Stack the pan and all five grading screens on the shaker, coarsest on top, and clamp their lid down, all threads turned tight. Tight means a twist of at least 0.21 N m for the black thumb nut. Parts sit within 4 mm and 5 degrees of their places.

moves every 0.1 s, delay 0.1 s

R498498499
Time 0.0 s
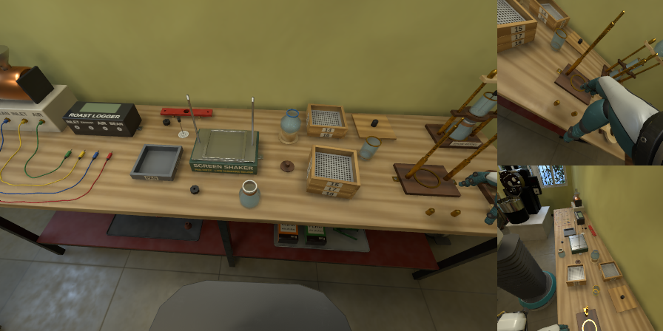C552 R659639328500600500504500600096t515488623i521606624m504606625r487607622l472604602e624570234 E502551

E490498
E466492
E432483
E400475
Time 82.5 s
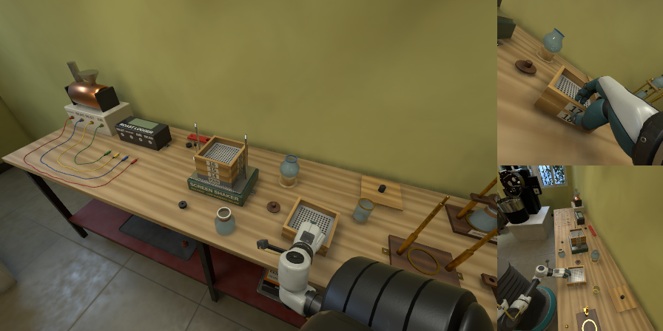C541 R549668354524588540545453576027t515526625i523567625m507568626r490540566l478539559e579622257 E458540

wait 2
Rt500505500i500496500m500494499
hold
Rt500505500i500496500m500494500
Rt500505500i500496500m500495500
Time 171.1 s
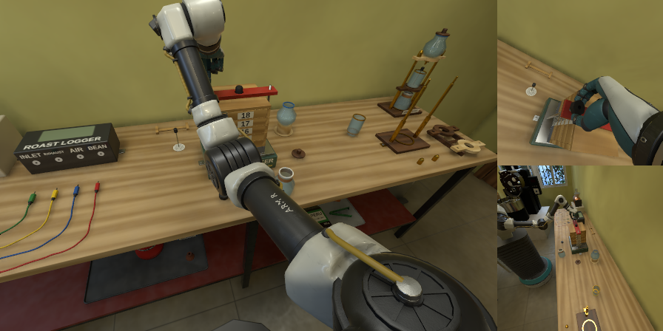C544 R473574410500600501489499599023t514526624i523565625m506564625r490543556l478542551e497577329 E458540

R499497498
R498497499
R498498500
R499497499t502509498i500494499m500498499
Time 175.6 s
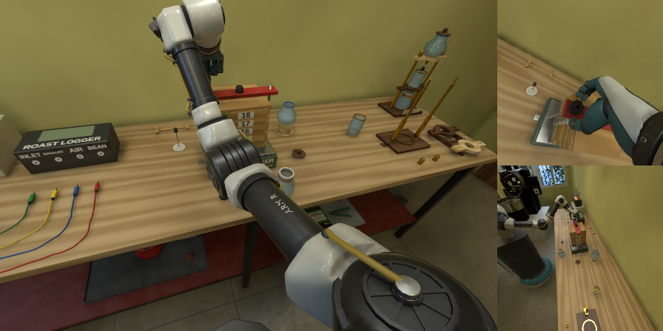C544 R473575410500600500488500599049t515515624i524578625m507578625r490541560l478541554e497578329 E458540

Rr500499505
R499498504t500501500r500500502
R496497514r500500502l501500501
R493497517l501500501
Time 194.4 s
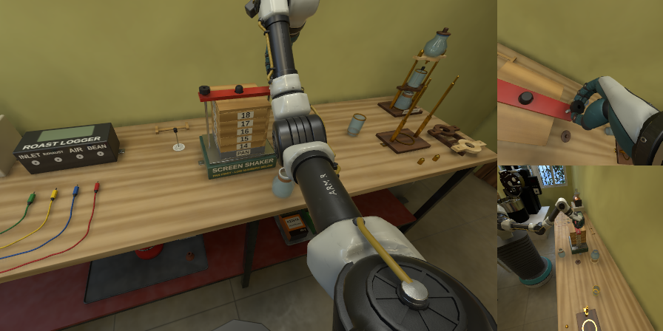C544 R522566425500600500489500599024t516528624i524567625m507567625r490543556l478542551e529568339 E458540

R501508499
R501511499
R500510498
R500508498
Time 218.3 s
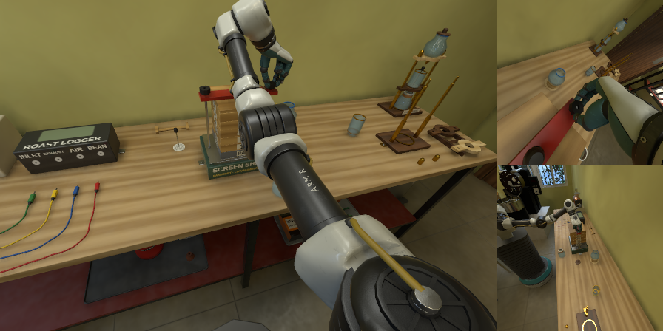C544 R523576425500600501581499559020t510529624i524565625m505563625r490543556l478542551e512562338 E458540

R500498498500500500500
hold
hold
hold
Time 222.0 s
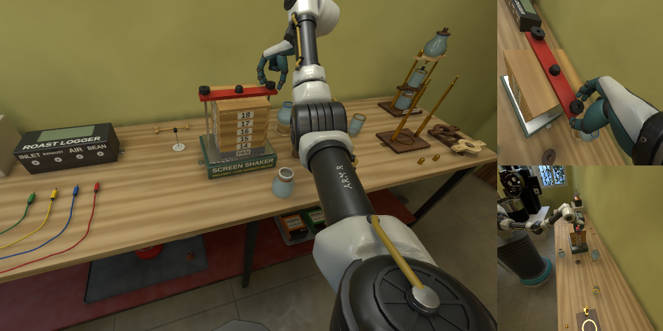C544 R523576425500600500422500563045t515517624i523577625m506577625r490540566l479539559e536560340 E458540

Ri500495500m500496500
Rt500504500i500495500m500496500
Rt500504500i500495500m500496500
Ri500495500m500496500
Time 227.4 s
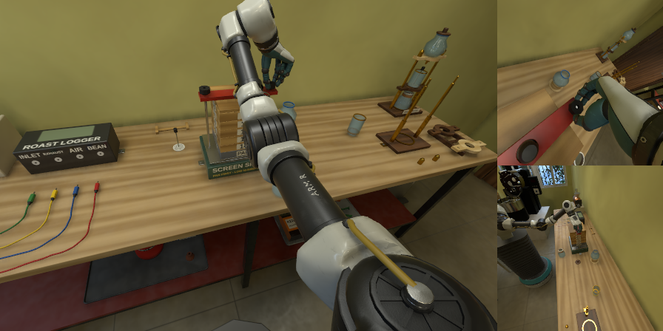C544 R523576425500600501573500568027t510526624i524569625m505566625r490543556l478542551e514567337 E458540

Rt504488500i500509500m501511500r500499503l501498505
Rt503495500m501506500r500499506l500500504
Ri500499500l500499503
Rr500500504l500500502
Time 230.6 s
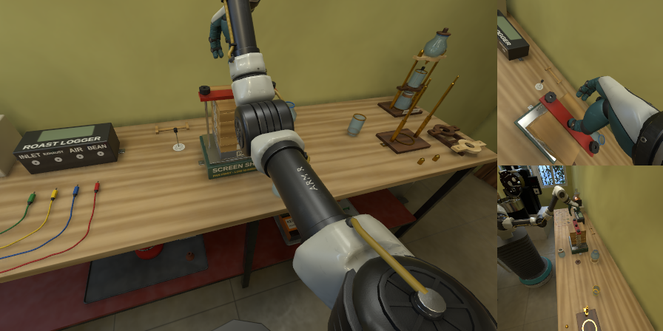C544 R486554412500600500439500579049t515514624i524579625m506579625r490540566l479539560e510560337 E458540

R490506496500481500500
R489507496500481500500
R488509496500481501500
R488511496500481501500
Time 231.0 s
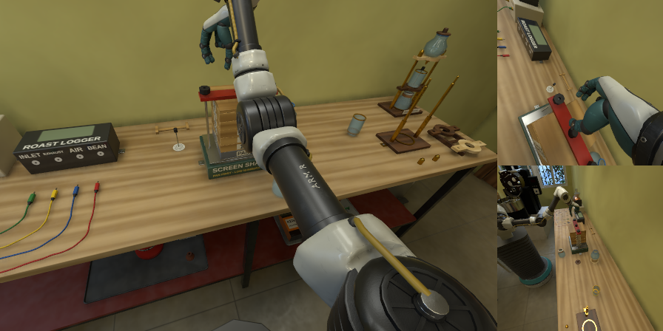C544 R482558412500600500419500559049t515514624i524579625m506579625r490540566l479539560e511558338 E458540

R487513496500481500500
R486514495501482500500
R488513495501484500500
R491511496500487500500
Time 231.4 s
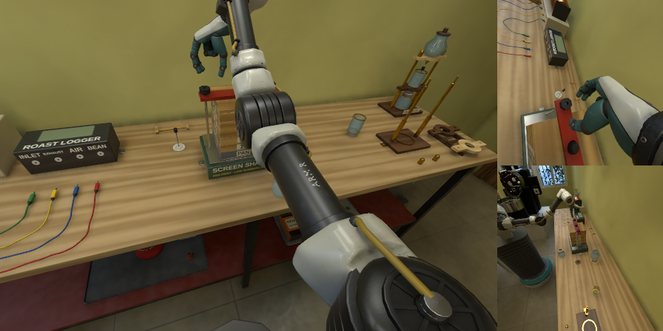C544 R477563411500600500407500538049t515514624i524579625m506579625r490540566l479539560e510556337 E458540

R492510497500491500500
R492512496500495500500
R493514496
R496515497
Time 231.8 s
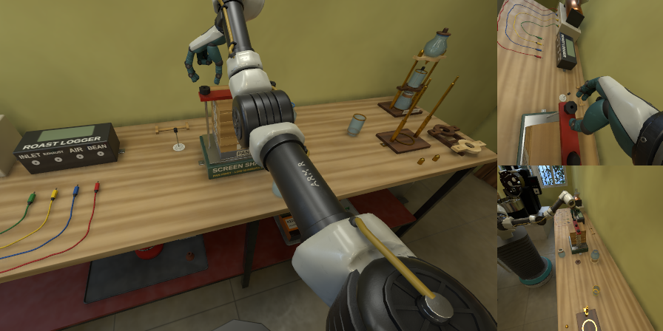C544 R473570410500600500403500524049t515514624i524579625m506579625r490540566l479539560e509555337 E458540

R499514498
R501511498
R501506497
hold
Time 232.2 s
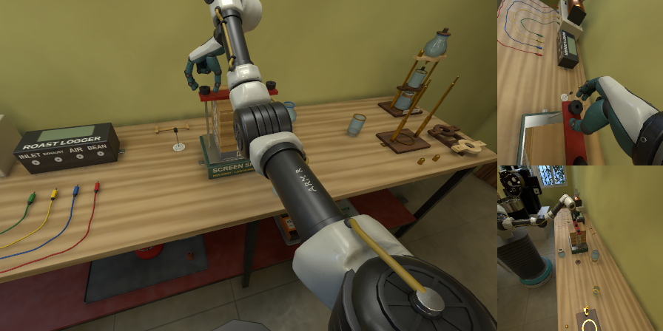C544 R472576410500600500403500524049t515514624i524579625m506579625r490540566l479539560e509561337 E458540

hold
R500498498
hold
hold
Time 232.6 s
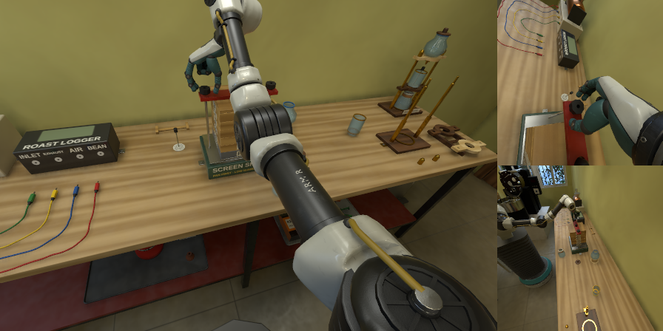C544 R473576410500600500403500524049t515514624i524579625m506579625r490540566l479539560e510562337 E458540

Rt500505500i500495500m500496500
hold
Rt500505500i500495500m500496500
Rt500504500i500495500m500496500
Rt500503500i500495500m500496500
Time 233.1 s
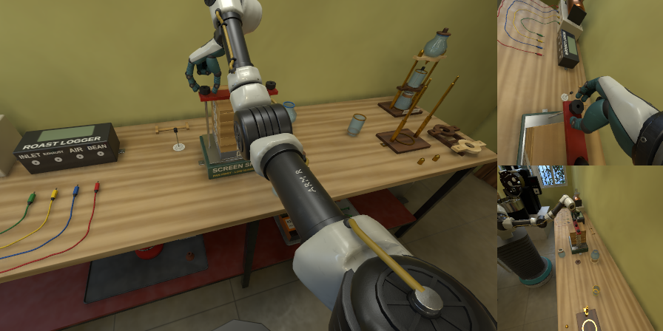C544 R473576410500600500403500524041t515519624i524574625m506575625r490540566l479539560e510562337 E458540

Rt500503500i500495500m500496500
Rt500503500i500495500m500496500
Rt500504500i500495500m500496500
Rt500504500i500499500m500496500
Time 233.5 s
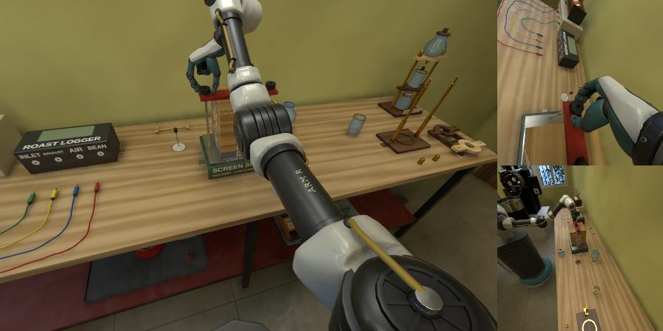C544 R472576410500600500403500524032t515522624i524568626m506570625r490540566l479539560e510562337 E458540

Rt500504500m500496500
Rt500499500m500496500
Rm500496500
Rt501512497i499492498m500495498r500501499l500500499
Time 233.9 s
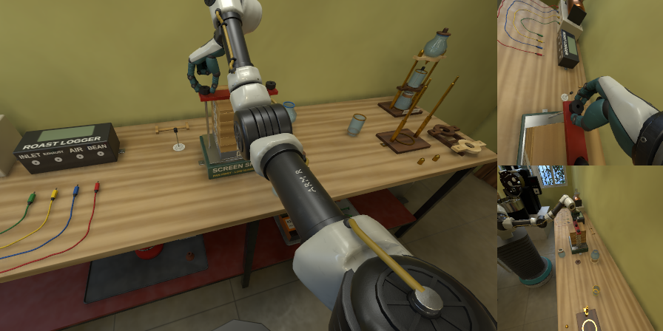C544 R472576410500600500403500524028t515524624i524568626m506565625r490540566l479539560e510562337 E458540

Rt503527492i498486496m500489495r500500497l500500497
Rt503534487i498483494m499486493
Ri498483494m499486493r500500497
R500498498500507500500t504536485i497481493m499483492r500500497l501501498
R500498498500520500500t505534486i497481494m500484493l501501498
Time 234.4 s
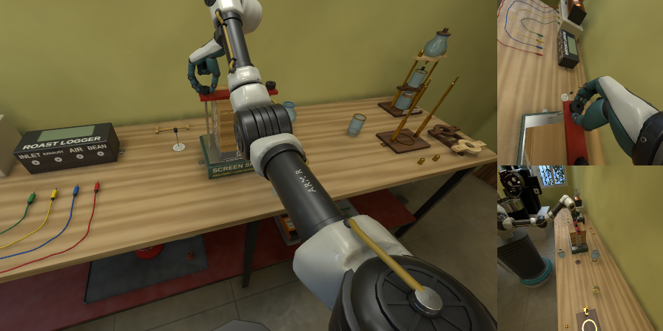C544 R473576410500600500403500525022t514528624i524566625m505564624r490540563l479540557e510562337 E458540

R500498498501531500500t505530488i497483494m500486494r500500497l501501498
R499498498501536500500t505525492i498486496m501489496r500500497l500500498
R499498498500537500500t505527490i498485495m500488495l500500498
R499498498500536500500t505531488i498483494m500486494r500501497l500500498
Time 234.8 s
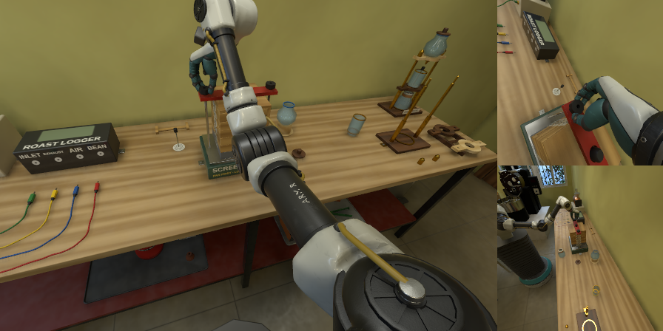C544 R473576410500600500423500564023t514527624i524566625m506564625r490540560l479541554e509573335 E458540

R499498498500536500500t505535485i497481493m500484492l500501498
R499498499500536500500t506536484i497480493m500483492
R499498499500536500500r500501499l500501499
R499498499500537499500
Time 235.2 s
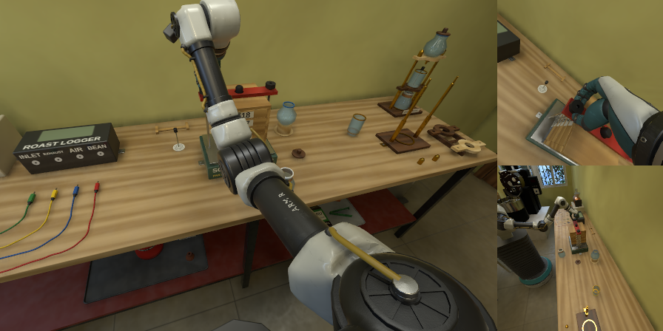C544 R473576410499600500465500594022t513527624i524565625m507564624r490541557l478541552e503579331 E458540

R498498499500536499500
R498498499500536499500t508537484r499501499l500500499
R498498499500536500500
R498498500500536500500
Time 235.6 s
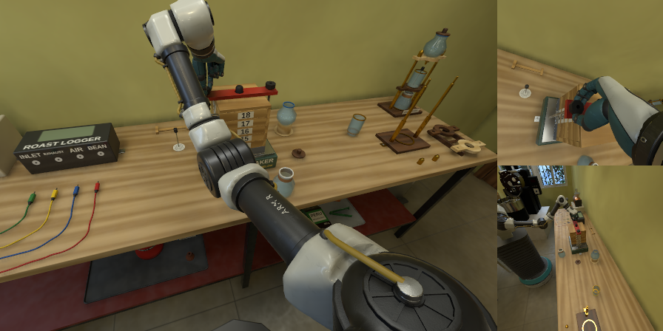C544 R473576410500600500517500599022t512527624i524565625m506563624r490542556l478542551e494577328 E458540

R498498500500536499500
R499498500501537499500
R499498500501529499500t510538483i497482494m499484493r500501500
R499497500500516500500
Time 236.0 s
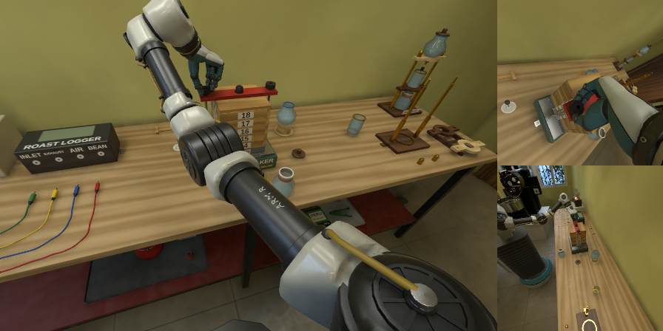C544 R473576410500600500563500578022t511527624i524564625m506563624r490542556l478542551e487567326 E458540

R499498500500505500500
Rt512538483i497482493
hold
R500498499
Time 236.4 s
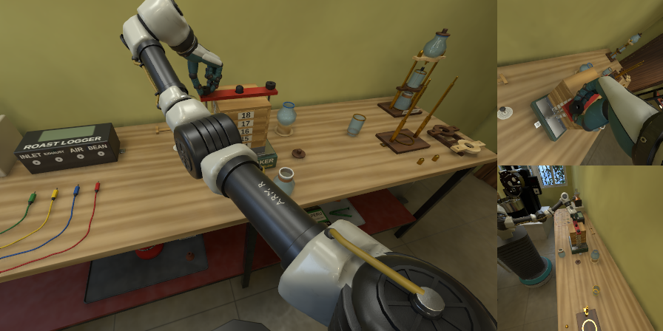C544 R473576410500600500570500572022t512527624i524564625m506563625r490543556l478542551e486562326 E458540

hold
hold
hold
Rt507526491i497488496m499490496
Rt502506499i499497499m500497499
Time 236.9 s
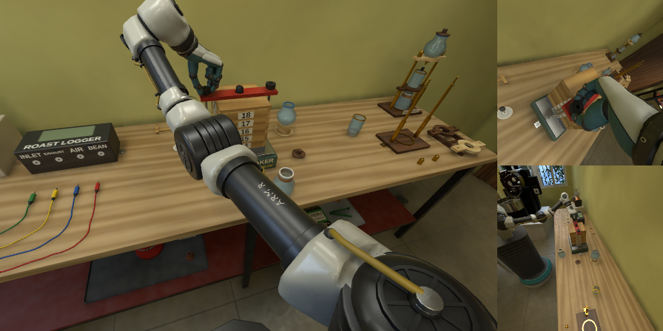C544 R473576410500600500570500572022t514527624i524565625m506563625r490543556l478542551e486563326 E458540

Rt500498500i500501500m500501500
Rt500497500i501503500m501504500
Rt501495500i501507500m500507500r500500501l500500501
Rt502490500i500511500m500514500r500499502l500499504
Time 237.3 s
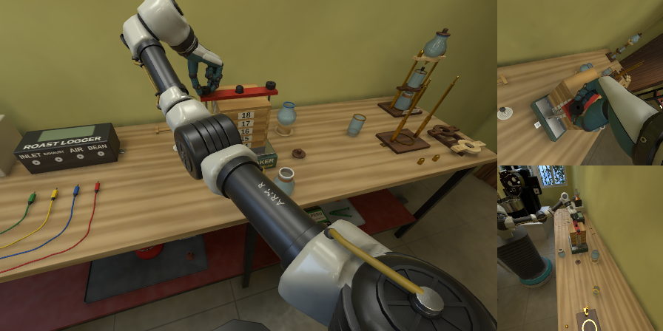C544 R473576410500600500570500572027t513523624i524566625m506565625r490543556l478542551e486563326 E458540

Rm500510500r500498506l500499503
R500498497t501496500r500499504l501498505
Rl501499502
Rt500502500r500498503
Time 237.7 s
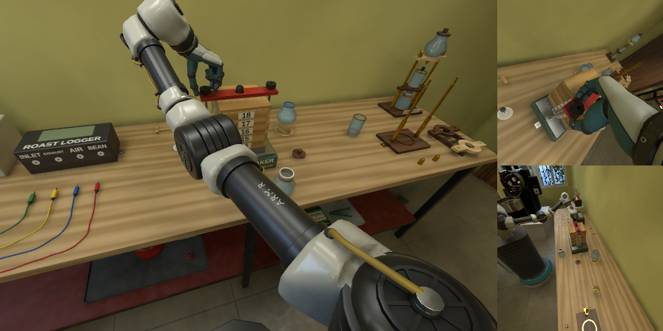C544 R473576410500600500569500572047t515515624i524577625m506577625r490541561l478540554e486563325 E458540

Rr500498504l500500502
hold
Rr500500502
Rr500501501l501500502
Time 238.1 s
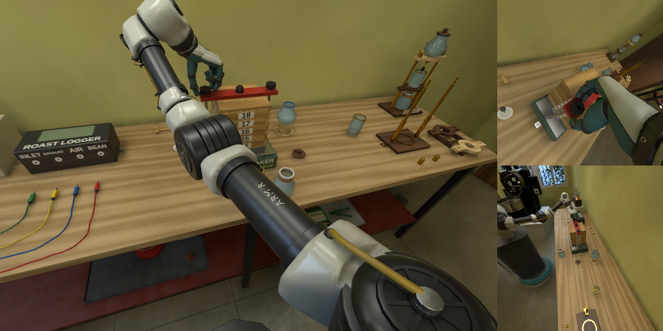C544 R473576409500600500569500572046t515516624i524577625m506577625r490539565l478540557e486563325 E458540

R500498498500496500500r500501501
R500498499500482500500
R500498500500469500500l500499501
R500498500500461500500
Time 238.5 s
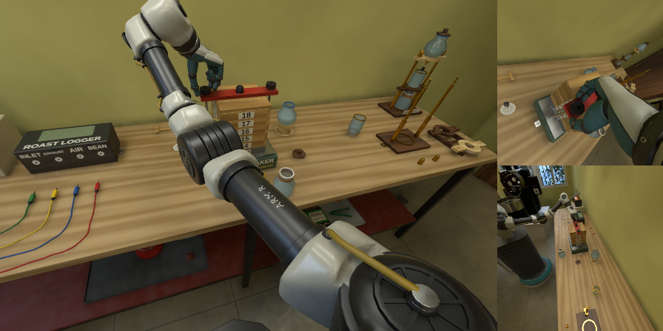C544 R473576410500600500557500582046t515516624i524577625m506577625r490540566l479540559e487566326 E458540

R500497499500456500500
R500498498500453500500
R501498498500452500500
R501498499500452500500
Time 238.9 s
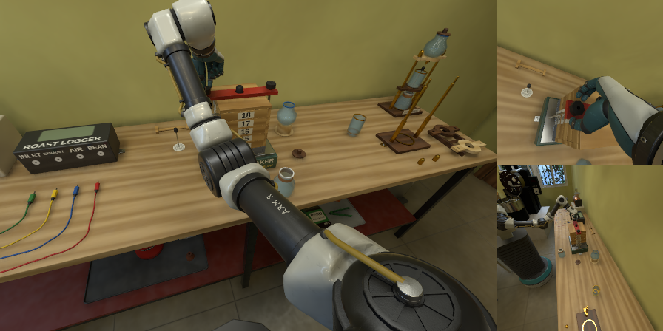C544 R473576410500600500496500600046t515516624i524577625m506577625r490540566l478539560e494577327 E458540

R500498499500452501500
R500498498500452501500
R500497498500452501500
R500498498500454501500
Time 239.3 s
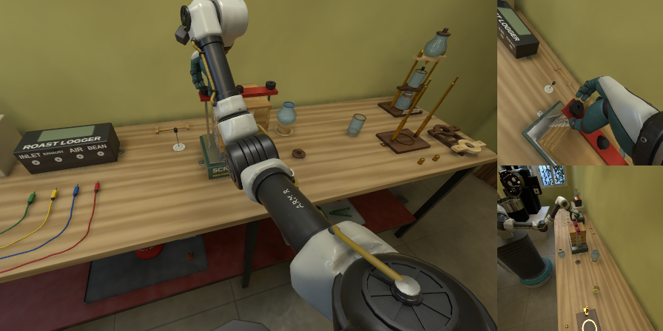C544 R472576410501600500433500574046t515516624i524577625m506577625r490540566l478539560e506577333 E458540

R500498498500457501500
R500498498500464500500
R500497498500479500500
hold
